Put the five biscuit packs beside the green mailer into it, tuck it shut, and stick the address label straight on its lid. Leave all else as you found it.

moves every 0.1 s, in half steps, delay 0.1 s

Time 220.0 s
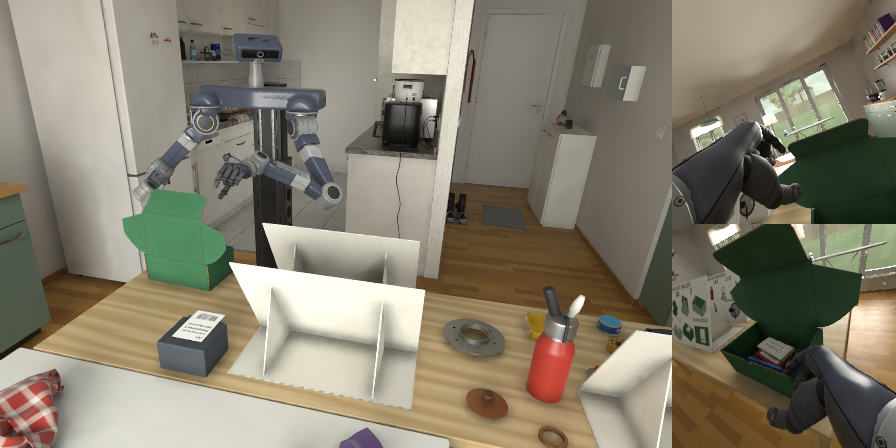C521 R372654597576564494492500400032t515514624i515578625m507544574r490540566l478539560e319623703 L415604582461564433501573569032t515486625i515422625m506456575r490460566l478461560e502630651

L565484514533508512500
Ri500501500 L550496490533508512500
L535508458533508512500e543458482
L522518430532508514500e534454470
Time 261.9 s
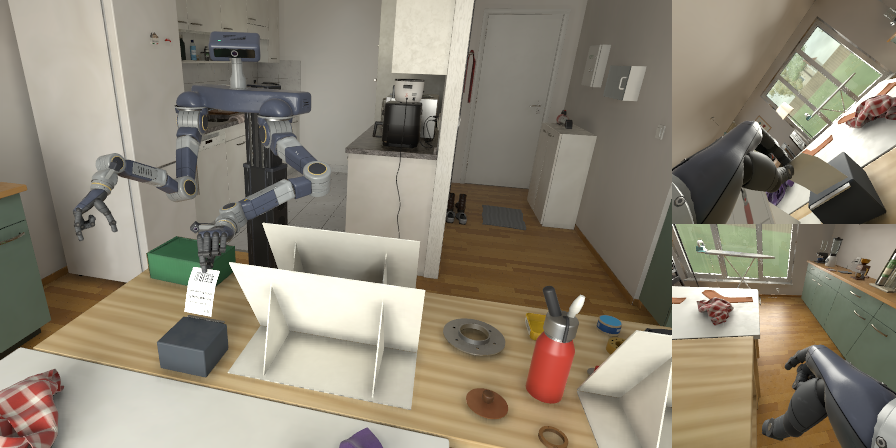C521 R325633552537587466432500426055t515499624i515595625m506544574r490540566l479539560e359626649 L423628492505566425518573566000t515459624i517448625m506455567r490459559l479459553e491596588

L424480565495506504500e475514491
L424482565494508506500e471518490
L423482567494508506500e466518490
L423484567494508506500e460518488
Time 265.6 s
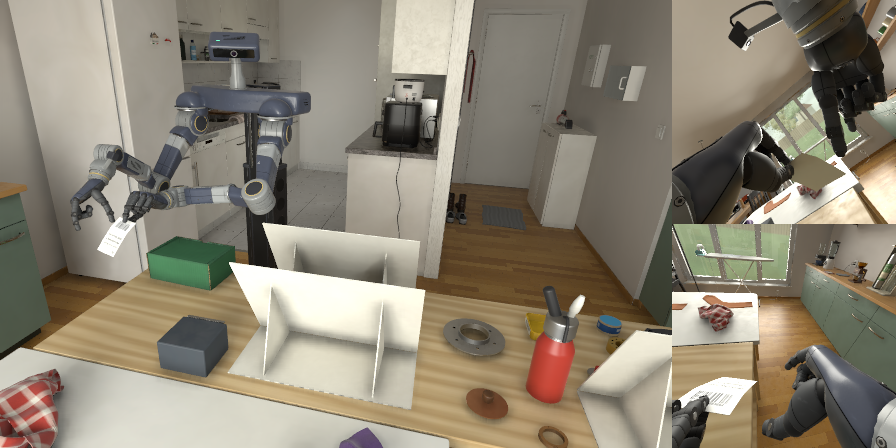C521 R325625552537586466432500427055t515499624i515595625m506544574r490540566l479539560e331624655 L351621549477550417519586547000t515459624i517448625m506455567r490459559l479459553e444611584

R501498503
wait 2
B496498504
B486494517
B472487535
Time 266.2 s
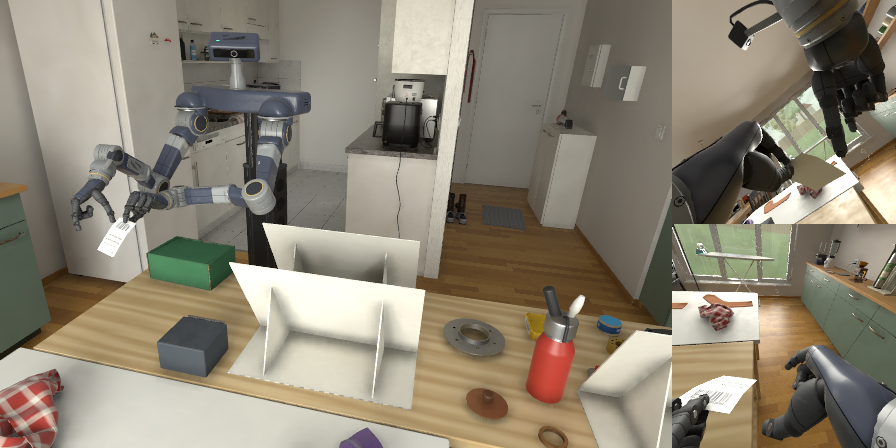C521 R325625552537587466432500426055t515499624i515595625m506544574r490540566l479539560e331624656 L352621549477551417518586547000t515459624i517448625m506455567r490459559l479459553e444611585

B460481549
B454478556
B453478557
B458481552
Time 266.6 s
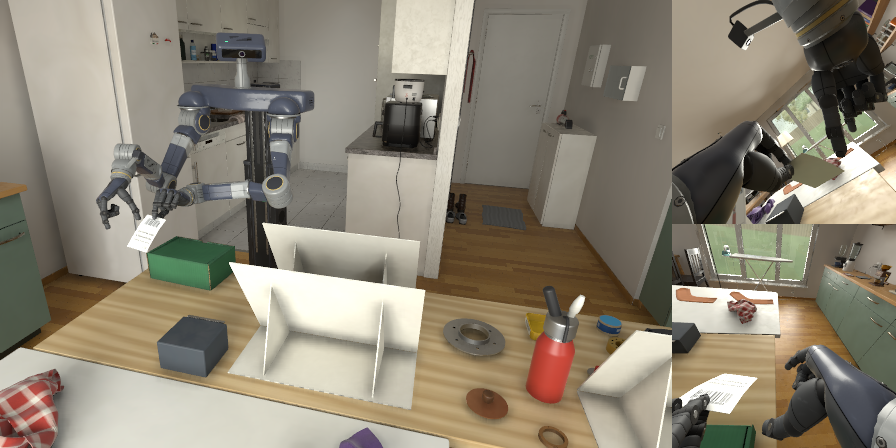C521 R347624560541586471443500418055t515499624i515595625m506544574r490540566l479539560e337624662 L373621560489550414512586549000t515459624i517448625m506455567r490459559l479459553e460611607

B468485540
B482491523
hold
hold
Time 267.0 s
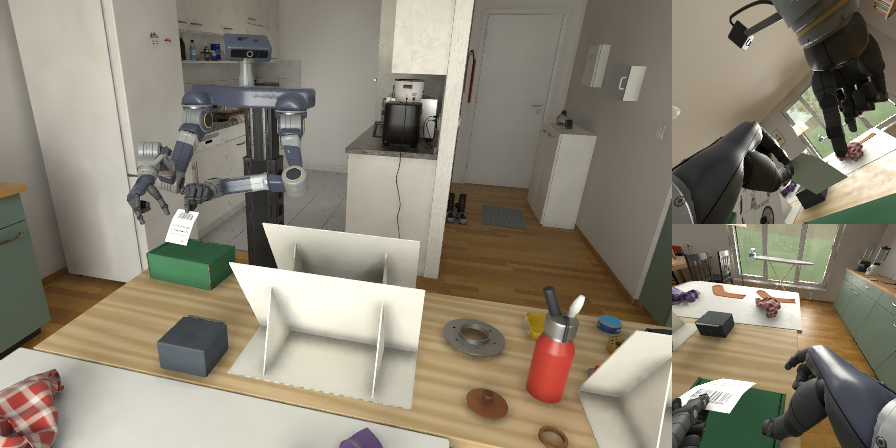C521 R364624569544586477453500411055t515499624i515595625m506544574r490540566l479539560e342624668 L390621572499550413506586550000t515459624i517448625m506455567r490459559l479459553e470611629

hold
hold
hold
hold
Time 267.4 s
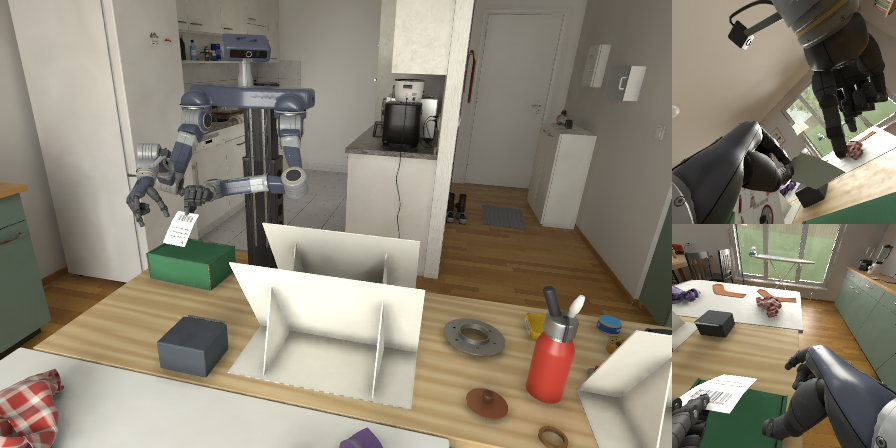C521 R364625567544587477453500411055t515499624i515595625m506544574r490540566l479539560e342624668 L390621570499551414506586551000t515459624i517448625m506455567r490459559l479459553e470611629

hold
hold
hold
hold
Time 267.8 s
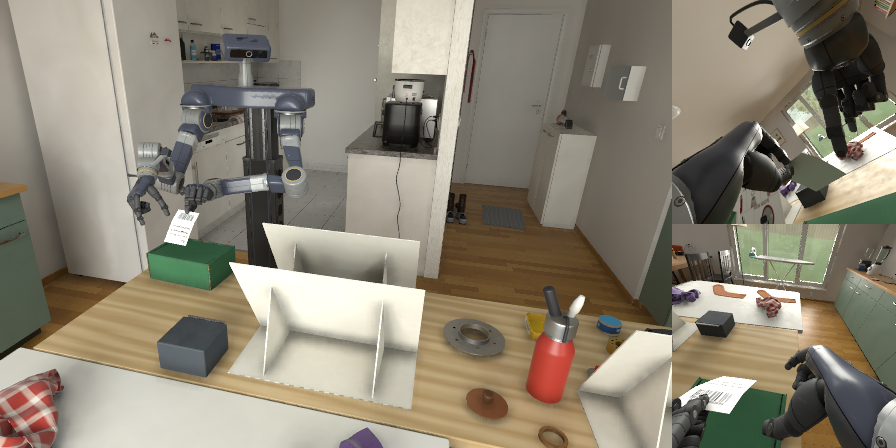C521 R363625568544586477453500412055t515499624i515595625m506544574r490540566l479539560e342624668 L390621571499550414506586550000t515459624i517448625m506455567r490459559l479459553e470611629

Rt504502501i500502500
Rt527516501i502514496m499501514r500500502
Rt551543490i506528489m498525543r499507531l500500511
Rt552568471i508537480m497576545r494546554l493519539
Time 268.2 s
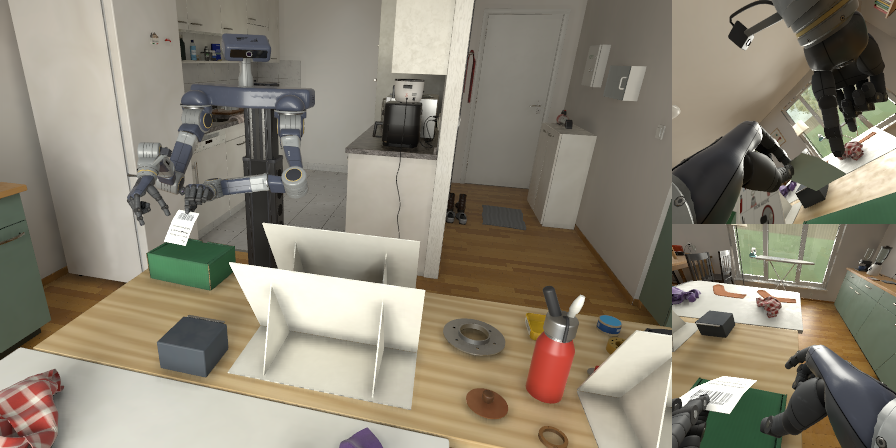C521 R364625568544586477453500411053t524503626i515599624m506543578r490540566l479539560e342624668 L390621571499550414506586550000t515459624i517448625m506455567r490459559l479459553e470611629

Rt523578456i509531479m499605510r493591535l484559540
Rt493563459m500581482r494592501l480580511
Rt481536476i503508492r496557478l485560488
Rt489513492i500501499m501503497r500512491l495526485
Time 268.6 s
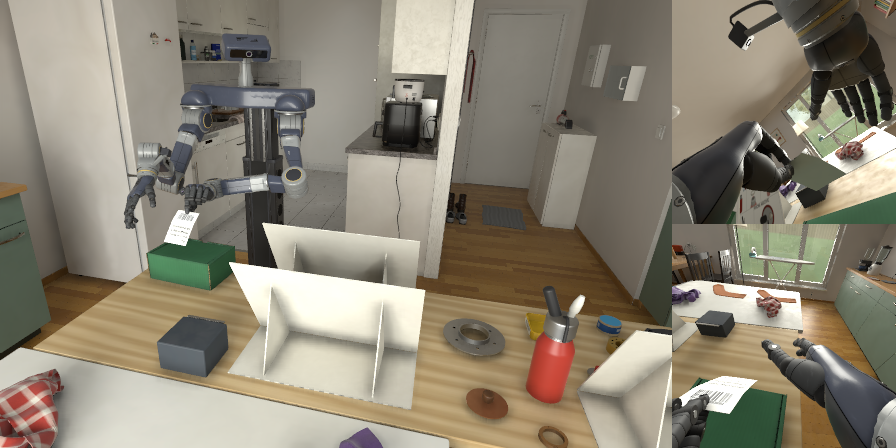C521 R364625567544586477453500411039t572588583i525639602m504644611r483624615l463594604e342624668 L390621571499550414506586550000t515459624i517448625m506455567r490459559l479459553e470611629

Rt495498504i494481516m500479515r500496502l500506494
Rt494482511i491449528m499432520r502460517l503484510
Rt484468512i493421523m501404486r505417500l511442512 Lt502497499m500500499r499499500
Rt473458503i497429507m502422458r507414464l517424484
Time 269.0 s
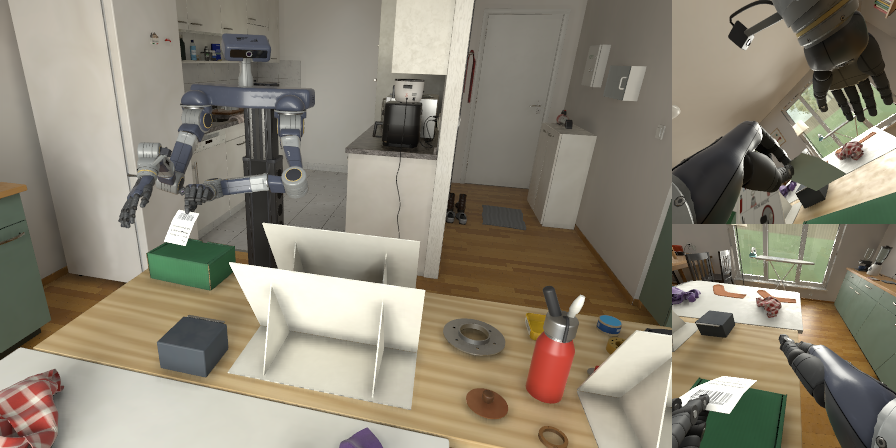C521 R363625568544586477453500411010t558595582i520619617m504621623r483626612l460615592e342624668 L390621571499550414506586550000t515459624i517448625m506455567r490459559l479459553e470611629

Rt471462494i500458497m504464457r505447450l514443460
Rt479474493l511479465
Rt489490495i500499500m500498493
Rt492494497i499506502m500500495r500500494l501500494
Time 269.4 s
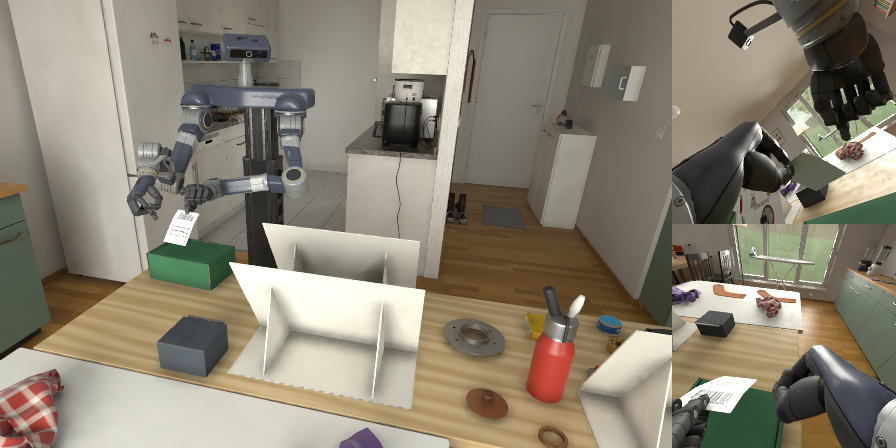C521 R364625568544586477453500412000t531551584i518543623m506544580r490540572l477539566e342624668 L390621571499550414506586550000t516460624i517448625m506455566r490459559l479459553e470611629

R501508503t492493498i498508502m500500496 L502500501
R502524501500502500500t492492499i498509501l500500497 L504500498500502500500
R503536499500504500500t495496498m500500499 L505500496500504500500
R504536501500504500500t498498498i499503501 L504500498
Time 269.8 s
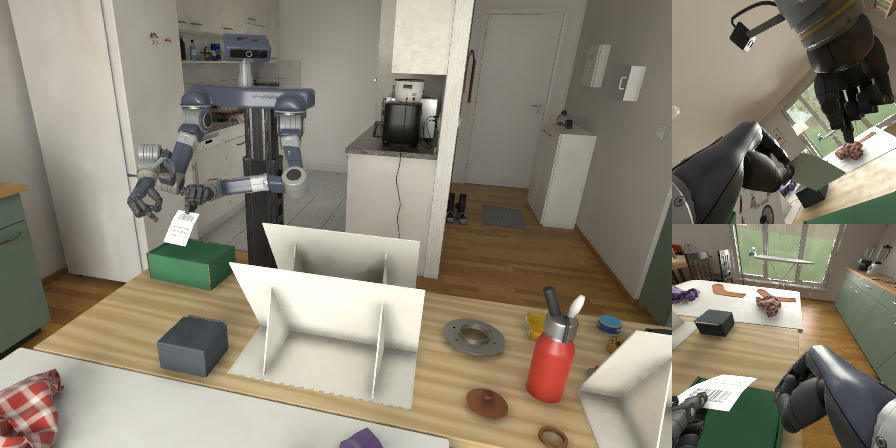C521 R364627567544586476453500412000t524545583i517547623m506543575r490540566l478539560e342625669 L390621571499550414506586550000t516460624i517448625m506455566r490459559l479459553e471611629

R504524501i500501501 L503500499
R502510501t499500498i500499500
Ri500498500
Rt499501499i500499501 Lt500496499
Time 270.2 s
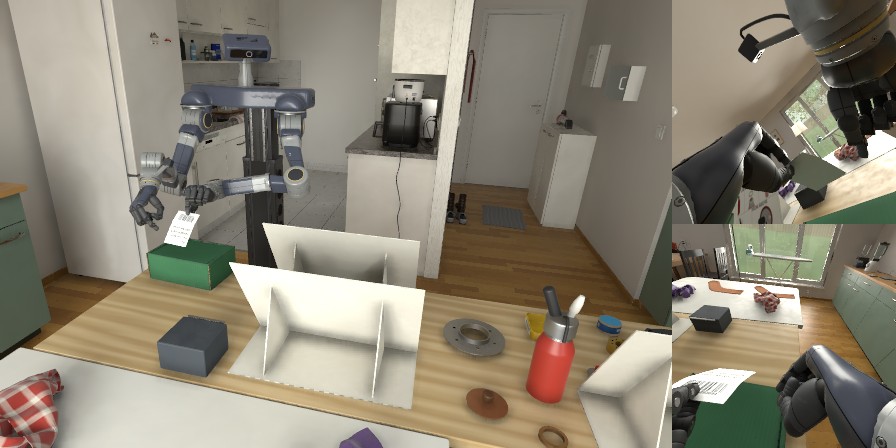C521 R364633567544586476451500413000t522543581i517550624m506543575r490540566l478539560e343627671 L390622570498550414507586550000t516460624i517448625m506455566r490459559l479459553e472611629

Ri500498500
Ri501496499 L501504503498502499500
Ri500499500 L501516506497504493500
L502530508497506491500
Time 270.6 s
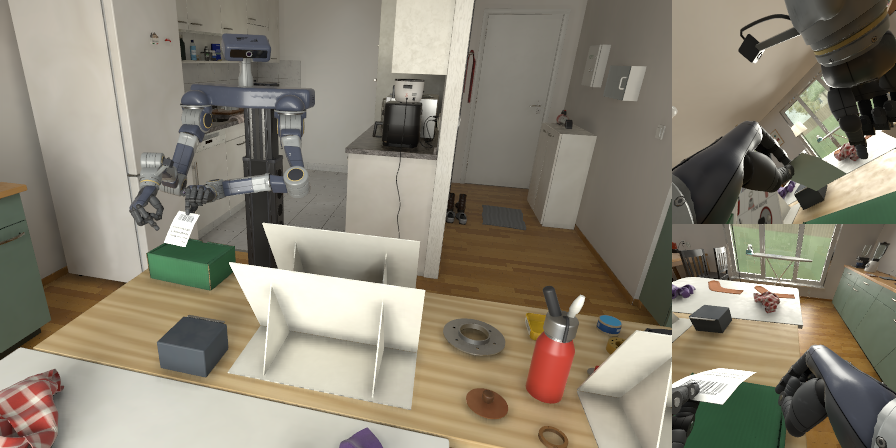C521 R364633567544587476451500413000t521544580i517547624m506543575r490540566l478539560e343627671 L390622570497550414507586550000t516460624i517448625m506455566r490459559l479459553e472611629

L504540512498504492500
L506544516499502494500
L508542520e502512508
R508502498 L509538523
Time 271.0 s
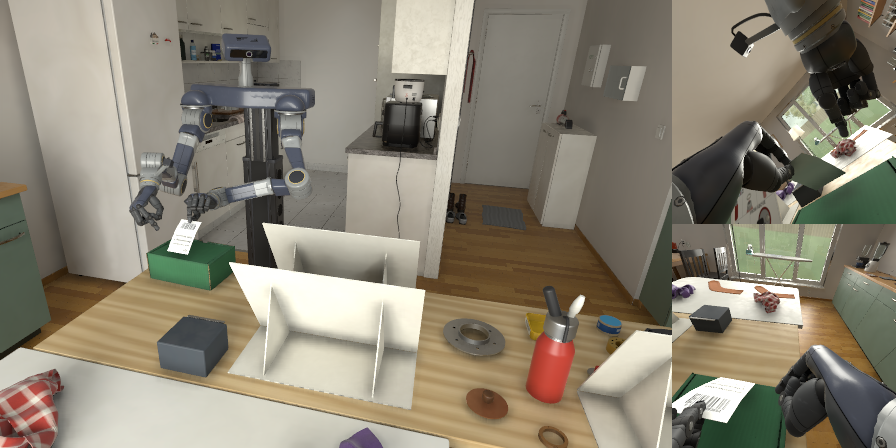C521 R364633567544587476451500413000t521544580i517548624m506543575r490540566l478539560e343627671 L391630572498549413514586548000t516460624i517448625m506455566r490459559l479459553e473613631

R528512490 L508536524
R550522478 L508536524
R569530468 L508534520
R570534469 L506532516
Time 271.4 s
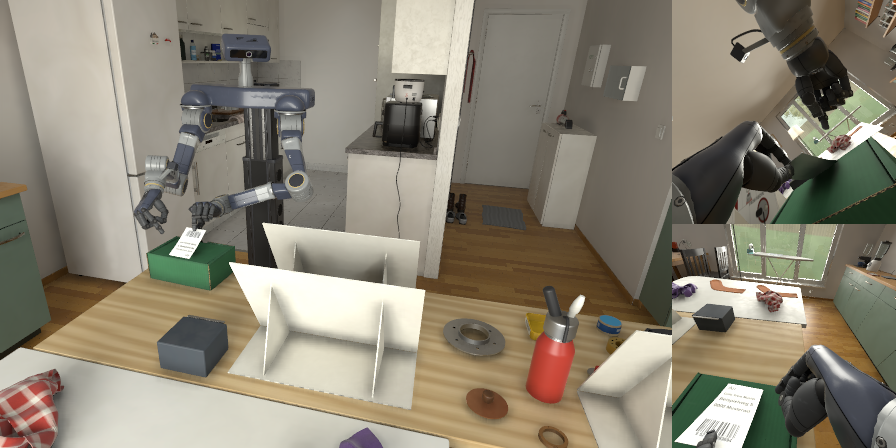C521 R370636564544586476451500413000t521544580i517547624m506543574r490540566l478539560e346626670 L393639577498549413514587548000t516460624i517448625m506455566r490459559l479459553e474617634

R557540475 L506528513
R537540484 L502520511
R518540495
R506534502
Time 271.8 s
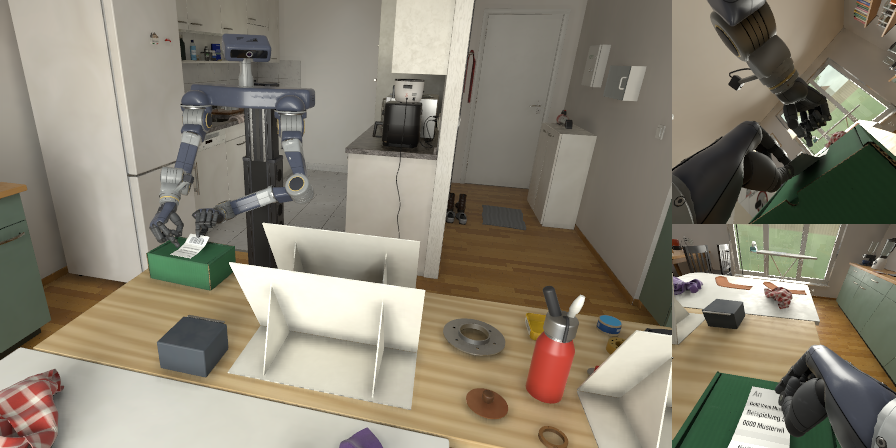C521 R383645558544587476452500413000t521544580i517547624m506543574r490540566l478539560e351625666 L394645580498549413514587548000t516460624i517448625m506455566r490459559l479459553e474619636

R501526503
R499516502
hold
R502502508i500502501 L500500500
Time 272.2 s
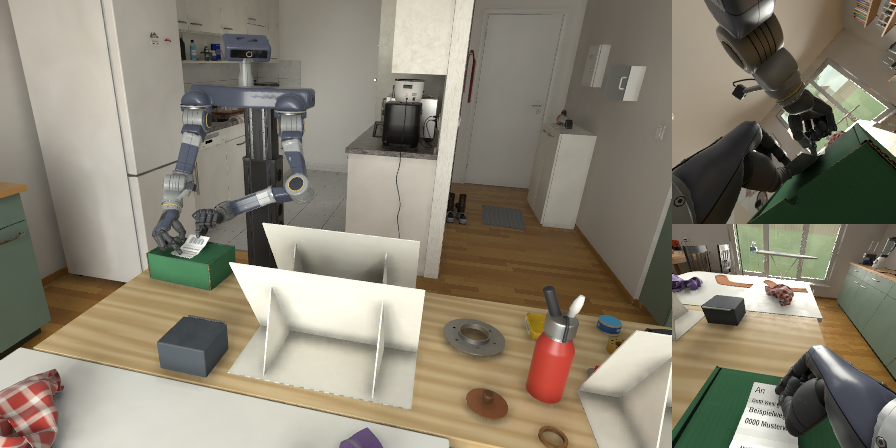C521 R383650558544586475451500413000t521544580i518546624m506543574r490540566l478539560e352626668 L394645580498549413514587548000t516460624i517448625m506455566r490459559l479459553e474619636

R507488519i499503501 L500502500
R511480534 L500502500
R516482549 L501502503
R516496549 L501502503
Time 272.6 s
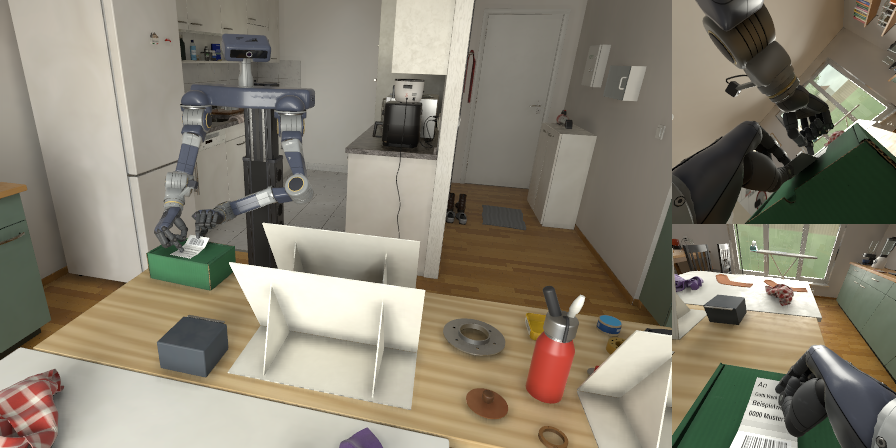C521 R385648561544587476451500413000t521544580i517548625m506543574r490540566l478539560e352628670 L394646580498549413514586548000t516460624i517448625m506455566r490459559l479459553e473620636

R511512531i500499500
R504522512e495506511
R501522503 L500500500
R498516503 L499500502
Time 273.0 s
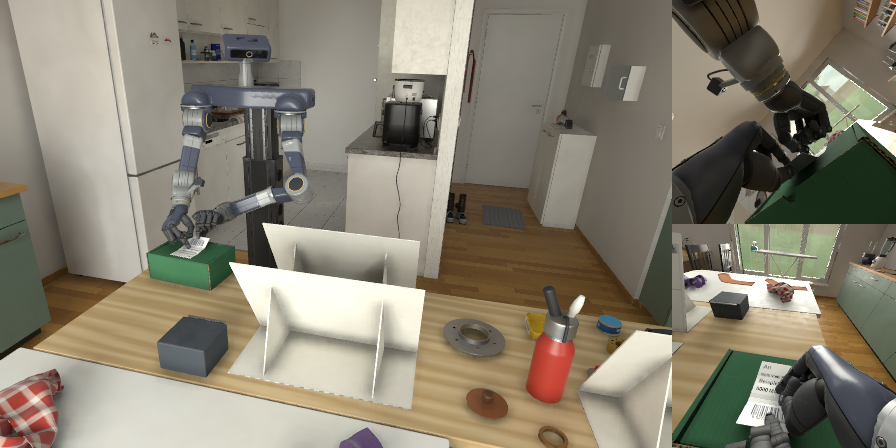C521 R387649568544586475451500413000t521544580i517547624m506543574r490540566l478539560e352631675 L394646580498549413514586548000t516460624i517448625m506455566r490459559l479459553e473620636

R501514506502500501500
R501514506
hold
hold
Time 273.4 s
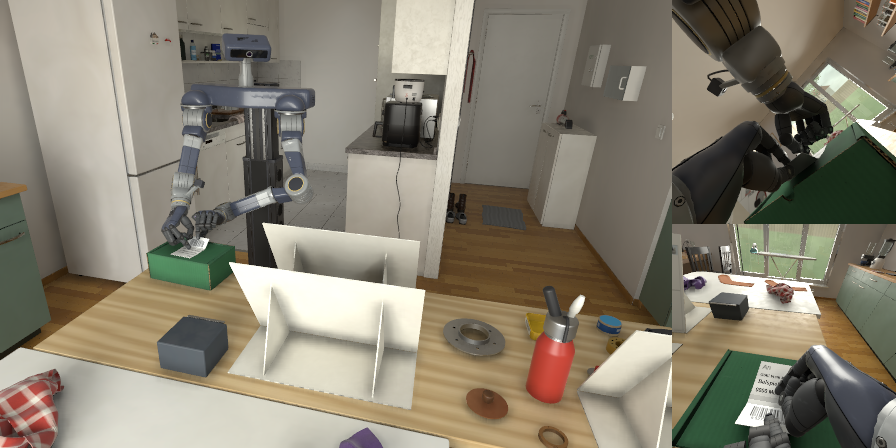C521 R387650568544586474451499413000t521544580i518545624m506543574r490540566l478539560e352631675 L394647580498549413514586548000t516460624i517448625m506455566r490459559l479459553e473620636

R501518506 L500496500t500497499i500503499
R501520506i499503501 L500494500t500499500i500501500
L500494500t500501500i500499500
Ri499504502 L500494500t500503500i500497500
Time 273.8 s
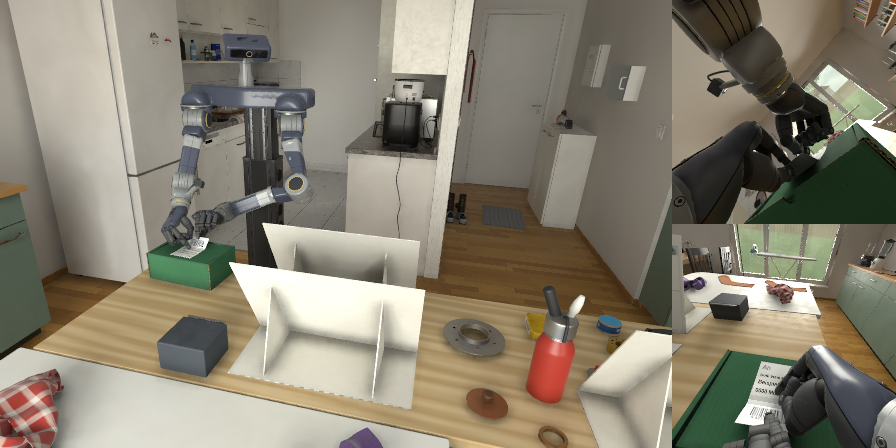C521 R387650568544586474451499413000t521544580i518545623m506543574r490540566l478539560e352632675 L394646579498549413514586548000t516461625i516448625m506455566r490459559l479459553e473620636

Ri499505502 L500494500t500504500i499496500
Ri499507502 Lt500506500i499493500m500500502r500500501l500500501
R501520506 L503498507t499505499i499494500r500500502l500502503e499496494
Ri499507502 L505498515t499504499m500500502l501502503
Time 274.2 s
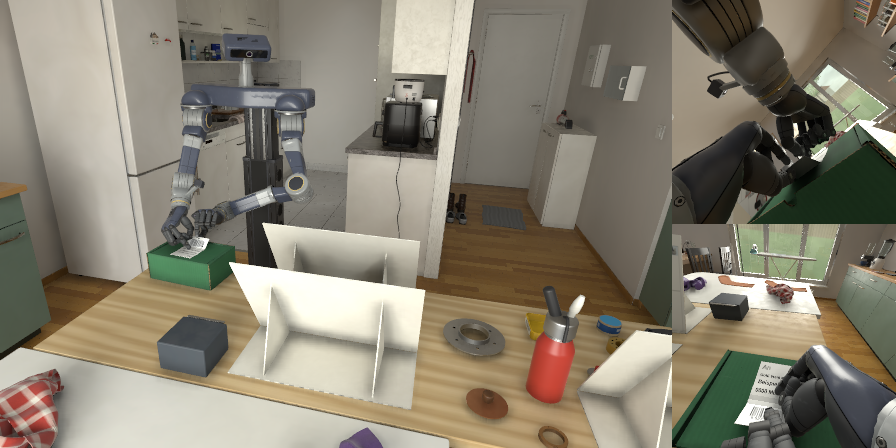C521 R387650568544586474451499413000t521544580i518545623m506543574r490540566l478539560e352632675 L394645579498549413514586548003t516467625i516443625m506455567r490459560l478460554e473619636

Ri498508503 L505496518i500497500m500500502r500500502l501501503
L506496520m500500502r500500502
L507498522t498498499m500500502r500500502l500500502
Ri498513504 L507498522t498497499m500500502r500500502l500500502
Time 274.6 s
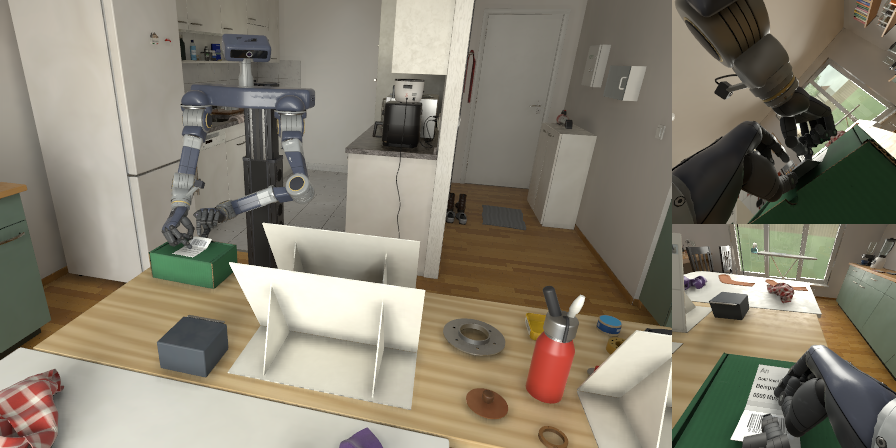C521 R387650568544586475451499413000t521544580i518541622m506543574r490540566l478539560e352632675 L395645582498549413514587548010t516472625i516439625m506455570r490459563l479461557e474619636

Ri497514504 L506498520t498496499m500500502r500500502
Ri497516505 L504498519t497495499m500500502
Ri497517506 L503498514r500501501
Ri497518506 Lt497495499m500500501r500501501
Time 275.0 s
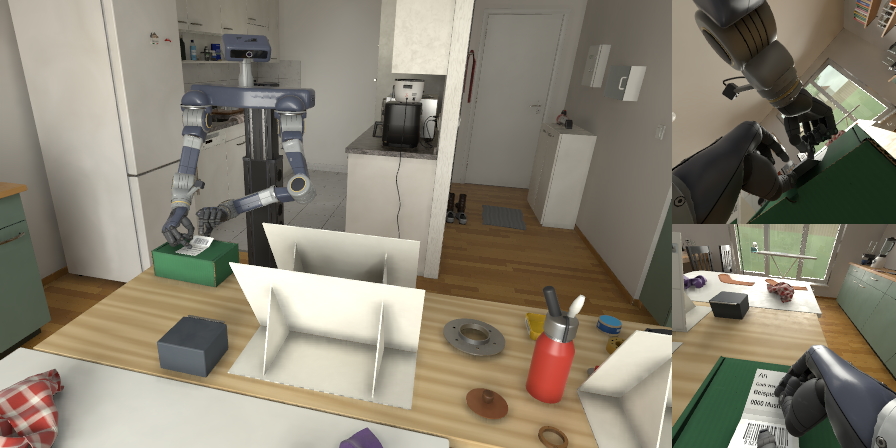C521 R387651568544586475451499413000t521544580i518542621m506543574r490540566l478539560e352632675 L396645585498549413514587548008t516470624i516439625m506455572r490459565l479461559e475620637

Ri497517506 Lm500501501
L501496506
R499514502i497515505 L501494503t501500500m500501501
R497506501i498510504 L501476503t502502501
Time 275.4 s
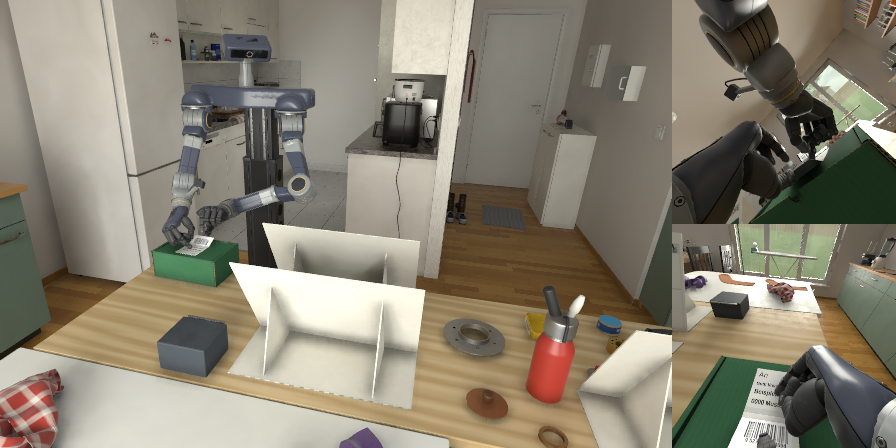C521 R387650569544586475451499413000t521544580i518544622m506543574r490540566l478539560e352632675 L396645587498549413514587548003t513466624i516439625m506456573r490460566l479461559e476620637

R496496499i498513504 L502454504
R487484498i499507503 L502452501508504498500
R476476496i499508502 L501464498519510496500e529470485
R462478492i500496500 L501482496527514496500
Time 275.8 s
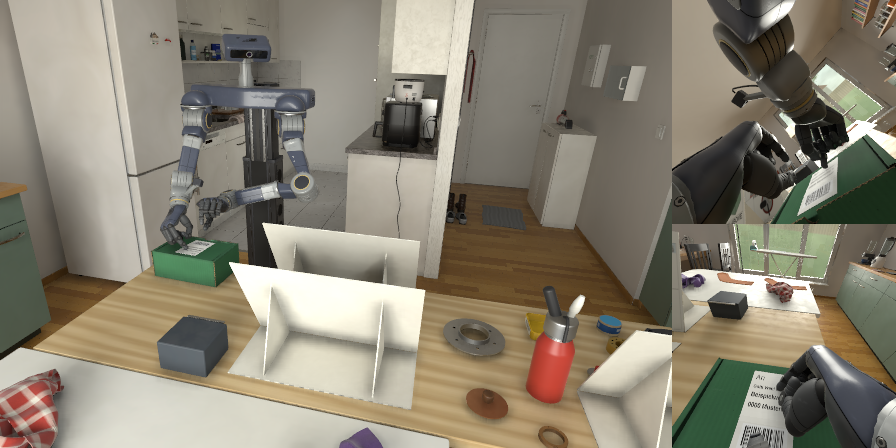C521 R385648568544587476451500413000t521544580i517553626m506543574r490540566l478539560e352631675 L396637586496553415516584552005t515468624i516439625m506457574r490460566l479461559e478618636

R452486490 L498498492529516495500
R446494488i501495499 L498508489529516495500
R446496488i501496499 L498510489529514495500
R453498488i500499500 L498508489532514495500e525468488
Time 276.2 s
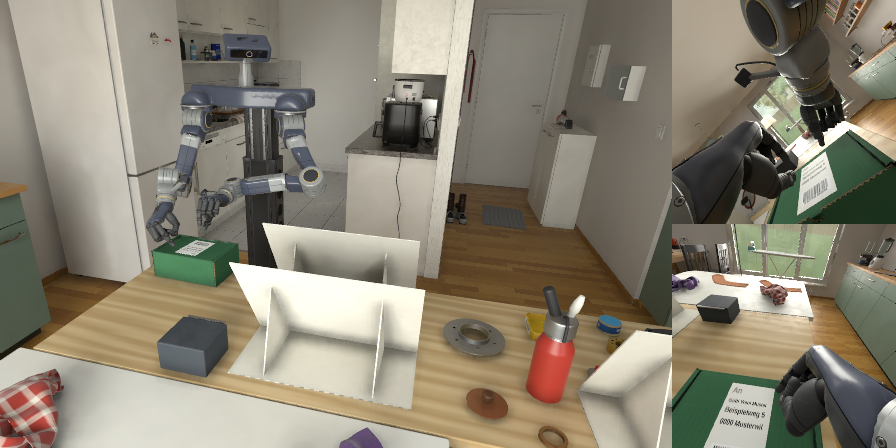C521 R375646565544587476451500413000t521544580i517549625m506543574r490540566l478539560e348630673 L396638584489571430525570567005t515468625i516439625m506457574r490460566l479461559e486612634

R462504492 L498508489532516495500e523460484
R475512498 L498510489529516495500e522460485
R486518500 L498508489529516495500
R494518501 L498508489529516495500
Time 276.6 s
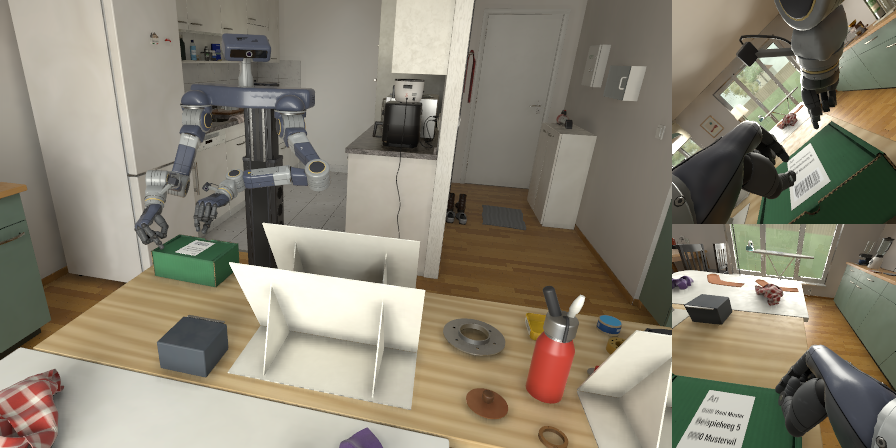C521 R367648563544587476451500413000t521544580i517548625m506543574r490540566l478539560e346629673 L395641582485586451536551578005t515468625i516439625m506457574r490460566l479461559e491604631

R499514502 L499508487529514495500
R501512503 L498506492524510496500
R501514503 L496504495516508498500
R502514504 L497502498507504500500
